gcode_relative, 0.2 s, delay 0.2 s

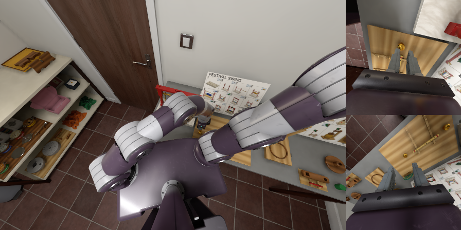R 79 -462 284, 0 1 -100, 82 58 1, 46. L 250 -261 116, -3 -6 -100, 88 -47 0, 21. Base. Camera 2 -17 855, 45 -9 -89, -21 -98 0

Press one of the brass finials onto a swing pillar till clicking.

T2 G91 G1 X-0.8 Y-1.1 Z-9.9 A0.1 B0.1 C-0.3 S20.6
